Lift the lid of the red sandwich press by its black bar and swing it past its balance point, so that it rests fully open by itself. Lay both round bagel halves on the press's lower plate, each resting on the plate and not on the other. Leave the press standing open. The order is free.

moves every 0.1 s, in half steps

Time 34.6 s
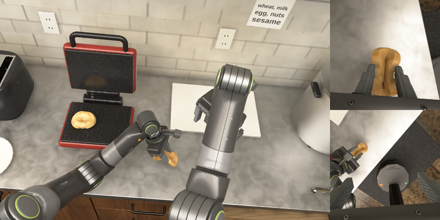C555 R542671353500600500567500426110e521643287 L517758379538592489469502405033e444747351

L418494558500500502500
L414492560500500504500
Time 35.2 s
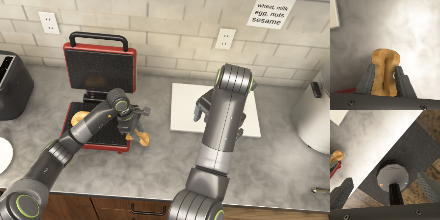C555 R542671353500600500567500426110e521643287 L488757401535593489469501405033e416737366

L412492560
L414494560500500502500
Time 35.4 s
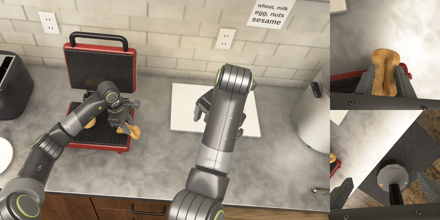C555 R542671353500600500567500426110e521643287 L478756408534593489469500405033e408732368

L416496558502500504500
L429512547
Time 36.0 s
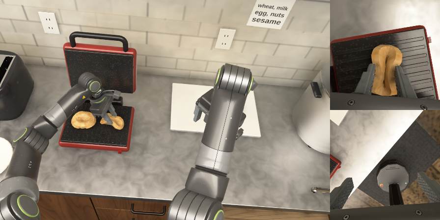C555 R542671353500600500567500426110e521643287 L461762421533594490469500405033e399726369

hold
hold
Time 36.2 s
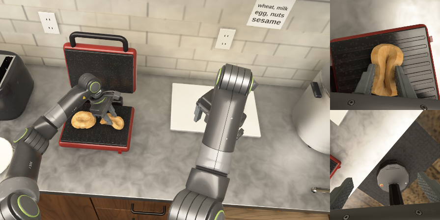C555 R542671353500600500567500426110e521643287 L461763421533594490469500405033e399727369

hold
L500500496500500500532
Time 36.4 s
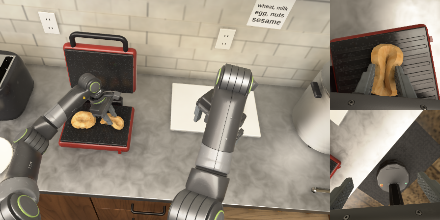C555 R542671353500600500567500426110e521643287 L461763421533594490469500405033e399727369

hold
L500498496
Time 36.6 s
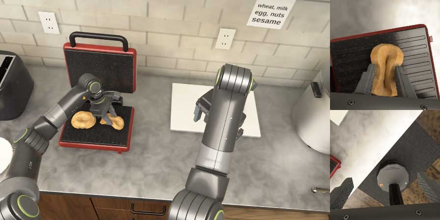C555 R542671353500600500567500426110e521643287 L461763421533594490469500405034e399727369

hold
hold
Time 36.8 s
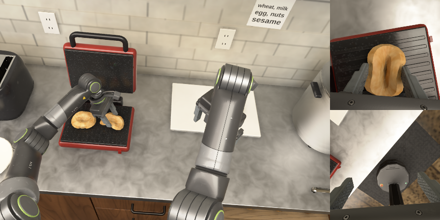C555 R542671353500600499567500426110e521643287 L461763421533594490469500405062e399727369

hold
L500494496500500500510
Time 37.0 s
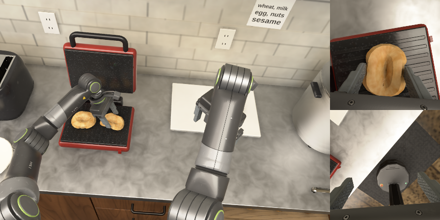C555 R542671353500600499567500426110e521643287 L461763421532594490469500405071e399727369

L500482496
L500468496500500500521
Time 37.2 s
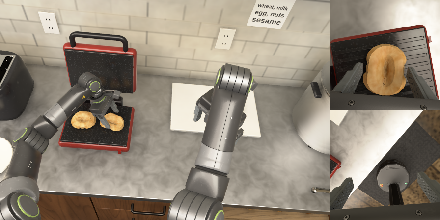C555 R542671353500600499567500426110e521643287 L461761421532594489469500405081e399726370

L499448486
L498434474500500500515
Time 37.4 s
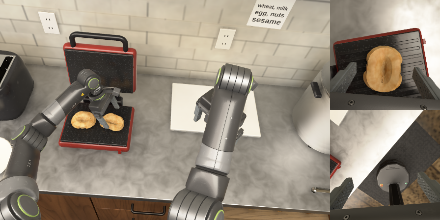C555 R542671353500600499567500426110e521643287 L461755419532594489469500405102e398724371

L494438448
L495450424500500500507
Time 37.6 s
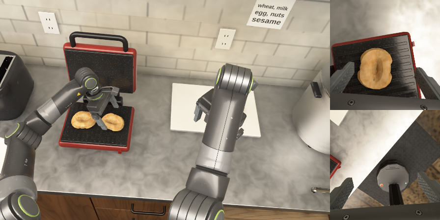C555 R542671353500600499567500426110e521643287 L460748413532594490469500405109e393721371

L494462414
L494468414
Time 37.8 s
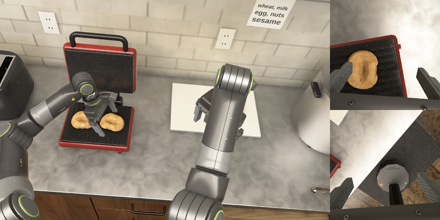C555 R542671353500600499567500426110e521643287 L460745404532594490469500405110e387719369

L495474424
L498480438
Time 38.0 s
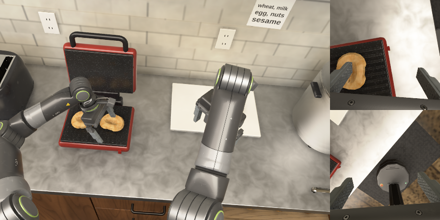C555 R542671353500600499567500426110e521643287 L459742396532594490469500405110e382716368

L499486456
L498490470
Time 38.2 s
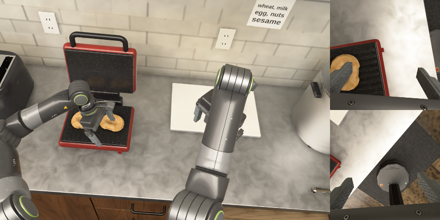C555 R542671353500600499567500426110e521643287 L459741392532594490469500405110e380714368

L499494482
hold
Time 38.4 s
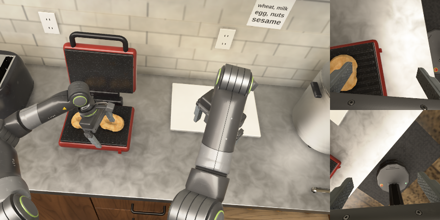C555 R542671353500600499567500426110e521643287 L459741391532594490469500405110e379713368

hold
hold
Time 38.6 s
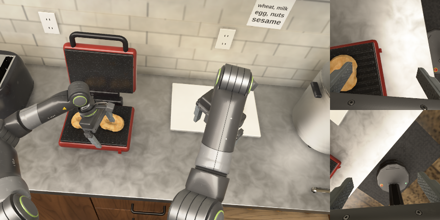C555 R542671353500600500567500426110e521643287 L459741391532594489469500405110e379713368

hold
hold
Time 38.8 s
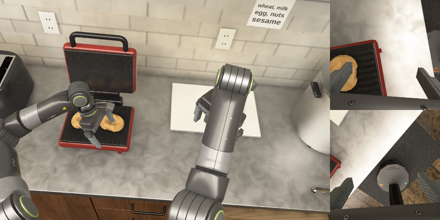C555 R542671353500600500567500426110e521643287 L459741391532594489469500405110e379713368

hold
hold
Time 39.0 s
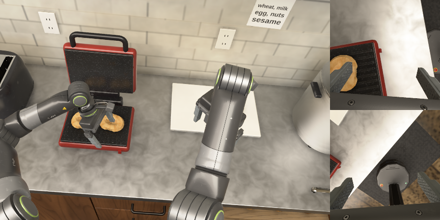C555 R542671353500600500567500426110e521643287 L459741391532594489469500405110e379713368

done
